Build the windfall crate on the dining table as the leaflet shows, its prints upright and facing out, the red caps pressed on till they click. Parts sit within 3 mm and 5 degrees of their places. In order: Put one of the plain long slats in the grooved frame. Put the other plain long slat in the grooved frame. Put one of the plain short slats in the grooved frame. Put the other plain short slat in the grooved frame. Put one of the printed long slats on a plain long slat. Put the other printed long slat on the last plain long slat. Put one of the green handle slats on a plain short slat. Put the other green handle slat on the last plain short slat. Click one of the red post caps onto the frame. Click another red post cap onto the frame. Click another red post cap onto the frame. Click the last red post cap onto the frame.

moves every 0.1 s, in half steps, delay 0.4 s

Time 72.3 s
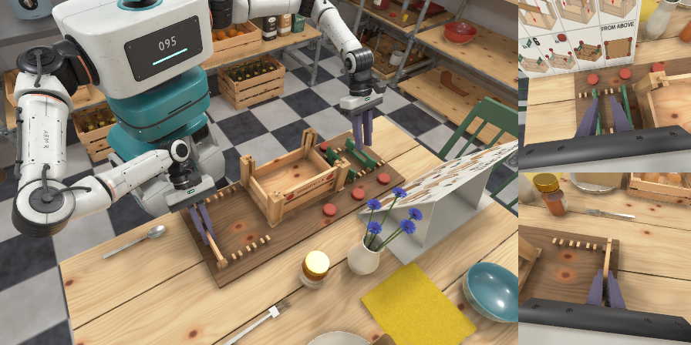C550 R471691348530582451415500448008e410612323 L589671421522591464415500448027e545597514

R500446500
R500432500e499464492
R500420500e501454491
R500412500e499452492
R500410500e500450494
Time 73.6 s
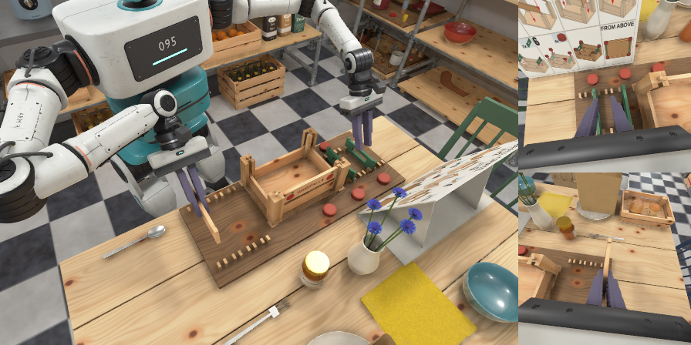C550 R471655348530582451415500448008e408592320 L589671421522591464415500448027e545597514

R514500516500490500500
R529498534500478500500
R540498547500470500500
R546496554502466499500
R548496557502464499500
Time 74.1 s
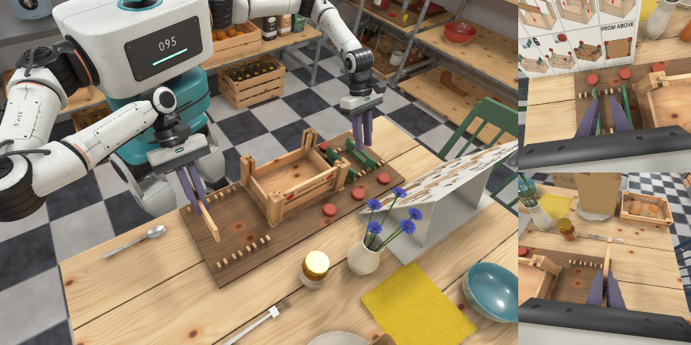C550 R471654348530582451415500448008e408592320 L589671421522591464415500448027e545597514

R548496557500464500500e531492510
R548498557500464500500e532488512
R548498559502464499500
R547496560502462499500
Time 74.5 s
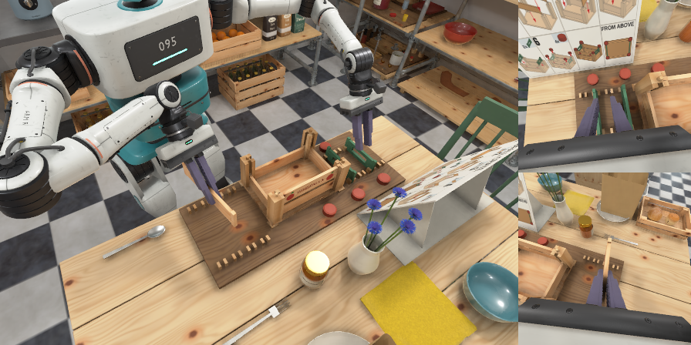C550 R479653358539582458427500432008e414592322 L589671422522591464415500448027e545597514

R546496558500462500500
R544496559499464498500
R544496559501464497500
R544496559502464499500e524490515
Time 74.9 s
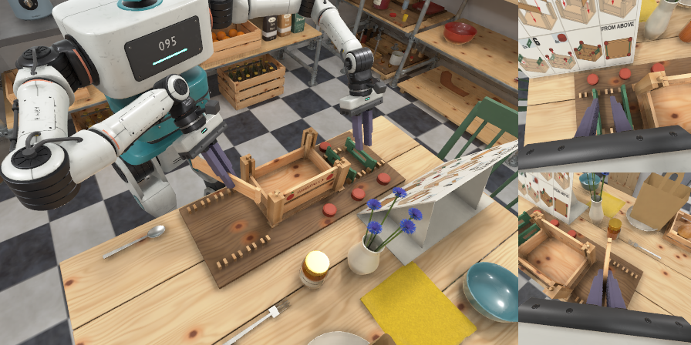C550 R490653370549582470448500414008e422590324 L589671421522591464415500448027e545596514

R544496559500464500500
R544496559500464500500
R544496559502464499500
R542496559502464499500
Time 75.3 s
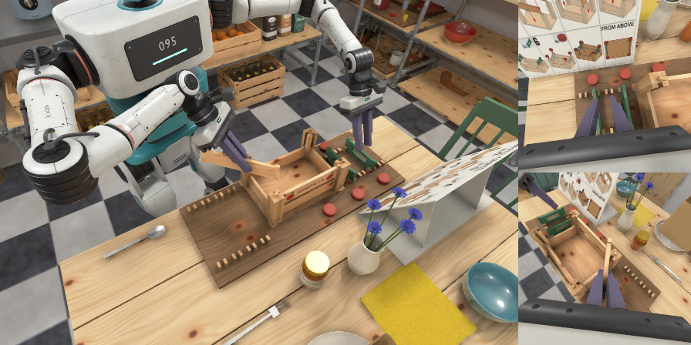C550 R500652383556582485474500403008e428591327 L589671422522591464415500448027e545597514

R542498559502464499500
R542496559500464500500
R541496557500464500500e530492524
R541496557501464497500
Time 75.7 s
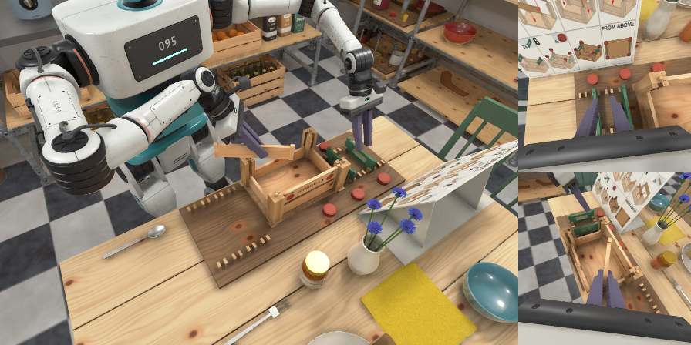C550 R510651396557582500501500400008e434589331 L589671421522591464415500448027e545596514

R540498558501464497500
R535508551500468500500
R529522539500474500500
R516536522500486500500
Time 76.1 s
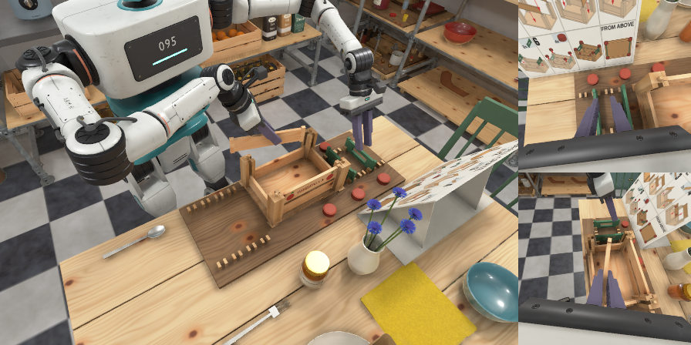C550 R519651409555582516528500404008e441589336 L589671421522591464415500448027e545597514

R505540507
R499526503
R498508501
R498502501500498500500
